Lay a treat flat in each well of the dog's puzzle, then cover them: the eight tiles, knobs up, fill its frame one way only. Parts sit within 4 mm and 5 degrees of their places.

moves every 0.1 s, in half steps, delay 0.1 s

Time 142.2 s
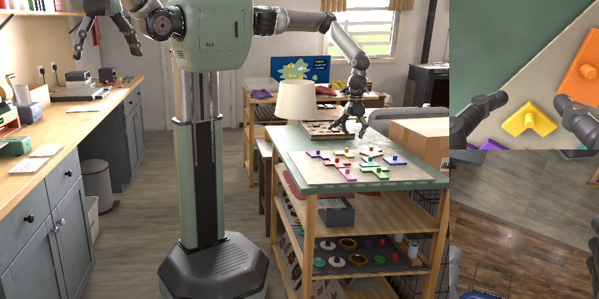C519 R421518496501600500587499549126t500425645i523574647m500574647r477574647e394438567 L638625651500600500571500429044t500538645i523397629m500476647r477398629e616507704

L461502444500480500500t500488500
L461502446500480500500t500498499m500504499
L461504444498480500500t500498500m500501500
L463504446498482500500t500497500e516508451
L461502446500482500500t500498500m500501500e517504445
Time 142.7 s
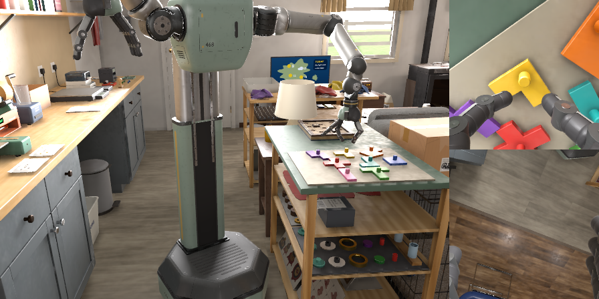C519 R421518496501600500587499549126t500425645i523574647m500574647r477574647e394438567 L628626636500600500583500445029t500528645i523397629m500481646r477398629e620510694

L461500444500480500500t500498499i500501501m500502499r500501501
L461504446500480500500t500498500i500500499m500499500r500500499
L462504448500482500500t500497500
L464502450500482500500t500497500
L466502454500484500500i500498498r500496496
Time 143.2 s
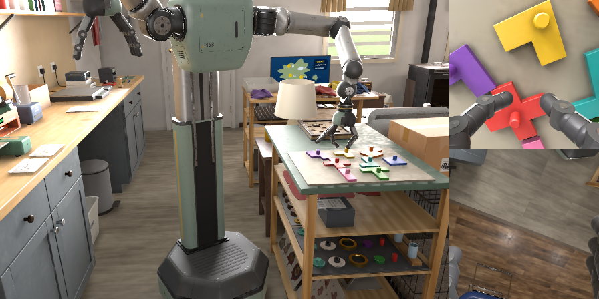C519 R421518496501600500587499549126t500425645i523574647m500574647r477574647e394438567 L617628620500600500592500460026t500525645i523399631m500481646r477400631e624512680

L472504463498486500500i500498498r500496496
L477504471498488500500r500496496
L485502479500492500500r500496496
L491500486500496500500r500496496
L494500494i500497498r500496496
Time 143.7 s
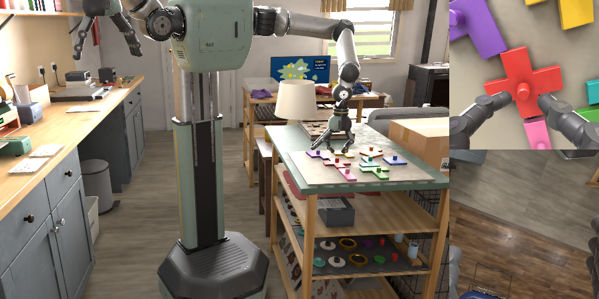C519 R421518496501600500587499549126t500425645i523574647m500574647r477574647e394438567 L611629610500600500596500472025t500523645i523402633m500480647r477401633e624515669

hold
L498498502i500496496
Li500497497
Lr500496496
hold
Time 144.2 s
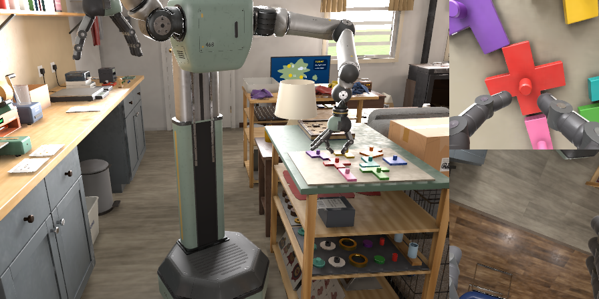C519 R421518496501600500587499549126t500425645i523574647m500574647r477574647e394438567 L610629609500600500596500473025t500523645i523399630m500480647r477401633e624515668

hold
hold
L502500502r500496496
hold
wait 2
L498512500r500496496
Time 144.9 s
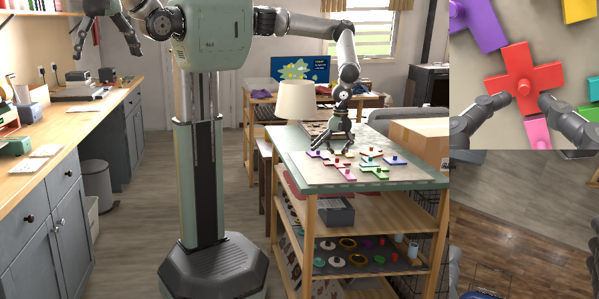C519 R421518496501600500587499549126t500425645i523574647m500574647r477574647e394438567 L610629609500600500596500473025t500523645i523398629m500480647r477402633e624515668

L498524498
L498528498
L500526500
L500518502r500496496
L500510502
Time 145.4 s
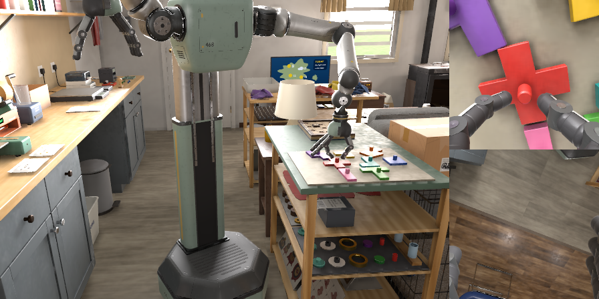C519 R421518496501600500587499549126t500425645i523574647m500574647r477574647e394438567 L610634609500600500596500473025t500523645i523398629m500480647r477402633e624518666

hold
hold
L500500502r500496496
hold
Lt500498500m500502500r500495495
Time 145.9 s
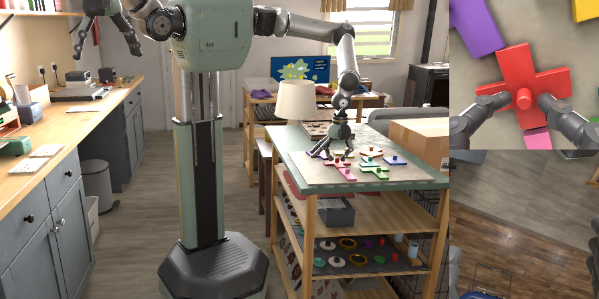C519 R421518496501600500587499549126t500425645i523574647m500574647r477574647e394438567 L610637609500600500596500473025t500523645i523398629m500480647r477403634e624519665

Lt500495500m500505500
L498500500
Lt500495500m500505500
L500500502t500495500m500505500
Lt500495500m500505500
Lt500498500m500501500
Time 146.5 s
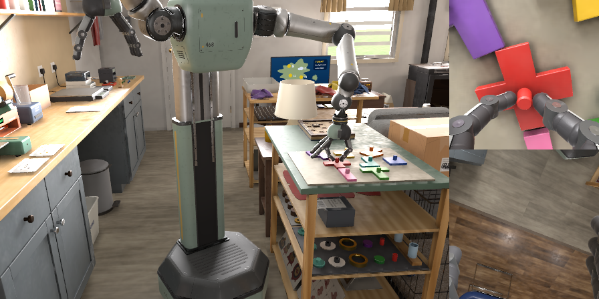C519 R421518496501600500587499549126t500425645i523574647m500574647r477574647e394438567 L610637609500600500596500473014t500517645i523398629m500485647r477402633e624519665

L498496502t500496498i500501501m500507497r500496496
L498494502t500492497i500505504m500514494r500499499
L500486502t500489495i500506505m500519491r500502502
L500474502i500506505r500505504
L502454510t500488495i500506505r500505504
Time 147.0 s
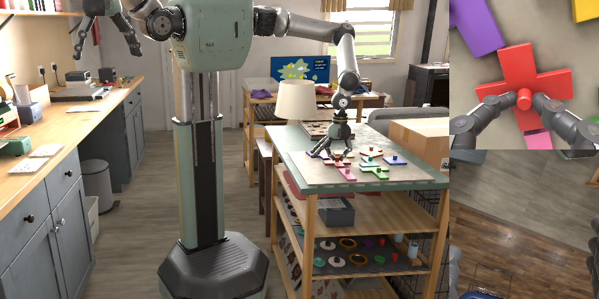C519 R421518496501600500587499549126t500425645i523574647m500574647r477574647e394438567 L610636609500600500596500473011t500516645i523400631m500487646r477403634e624518666

L503442526i500507505r500505504
L505456556t500489496i500507505r500504503
L512474587500500502500i500507504r500503502
L515490611i500507504
L516498625i500507504
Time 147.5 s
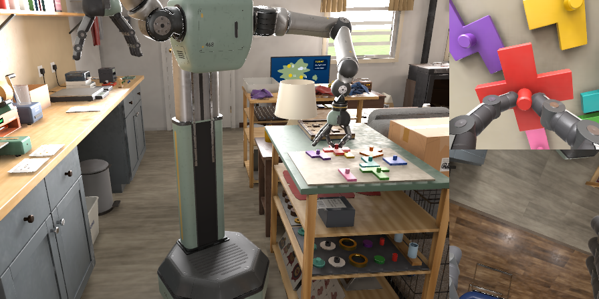C519 R421518496501600500587499549126t500425645i523574647m500574647r477574647e394438567 L612625620500600500596500473010t500515644i523410639m500487646r477410639e623512681

L516500629i500507504r500501501
L516500631i500507504
L516500631502500502500e445470603
L516500633e439474595
L516498629
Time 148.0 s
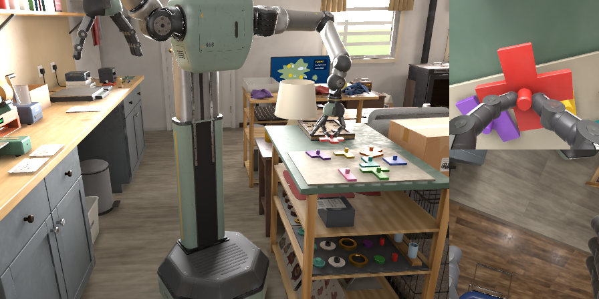C519 R421518496501600500587499549126t500425645i523574647m500574647r477574647e394438567 L616625652499600500596501473010t500515645i523419644m500487646r477412641e612505712

L516498629
L518500633
L516500629500502500500e441472553
L516502631e448478542
L516504629500500500500e458480530
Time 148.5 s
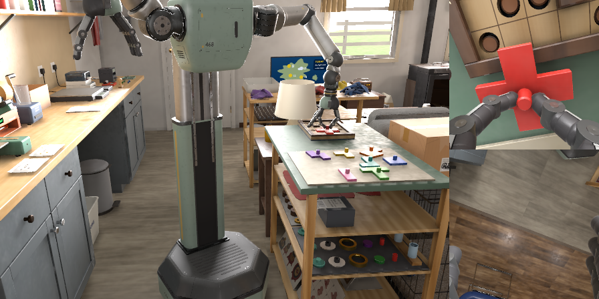C519 R421518496501600500587499549126t500425645i523574647m500574647r477574647e394438566 L621625688498600500596502473010t500515645i523421645m500487646r477413641e595496731

L516506633e467484522
L516508631500500500500e477490515
L516510629e483498511
L516508627502500500500e490504508
L514508615
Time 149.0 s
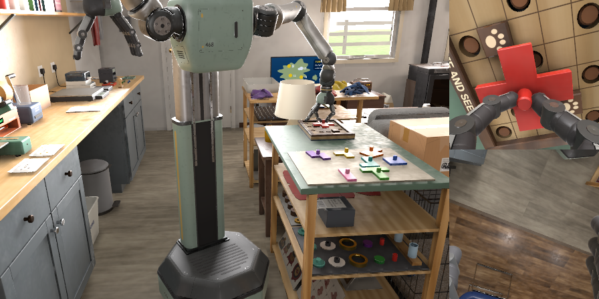C519 R421518496501600500587499549126t500425645i523574647m500574647r477574647e394438566 L625627723498600500596502472010t500515645i523421645m500487646r477413641e586493737

L511508595
L507504558500500500500
L503502528
L500500510
hold
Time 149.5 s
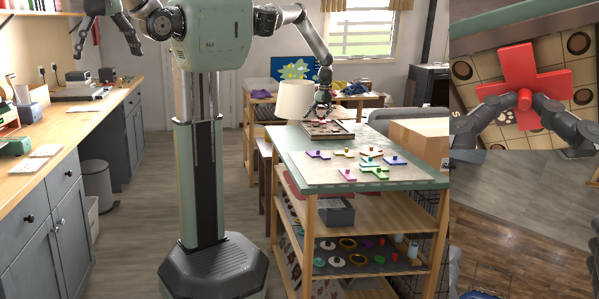C519 R421518496501600500587499549126t500425645i523574647m500574647r477574647e394438566 L629629748497600501596503472010t500515645i523421645m500487646r477413641e587495737

hold
hold
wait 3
L496498500
hold
L498498500
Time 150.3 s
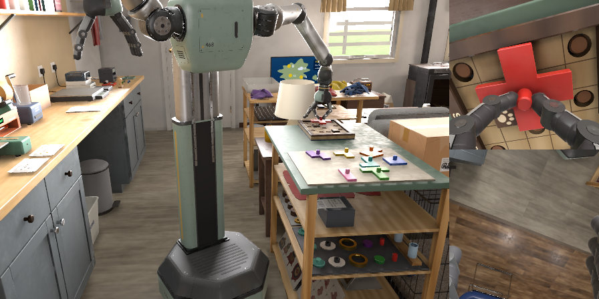C519 R421518496501600500587499549126t500425645i523574647m500574647r477574647e394438566 L628629748497600501596503472010t500515645i523421645m500487646r477413641e587495737

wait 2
L498498498500496500500
L498498496500492498500
L498502496
L498504498t500492497m500513495
L500508500t500497499m500505499
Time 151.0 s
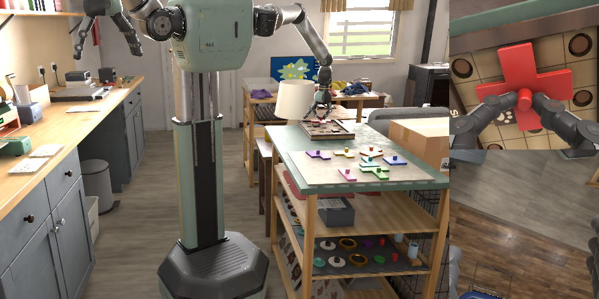C519 R421518496501600500587499549126t500425645i523574647m500574647r477574647e394438566 L629629748498600501597502476010t500515645i523421645m500487646r477413641e586495738

L500510502t500501500m500500501r500499500
L498510500t500500499m500501500
L498508502t500499500m500501499
L496506502t500499500
Lm500502499r500501501
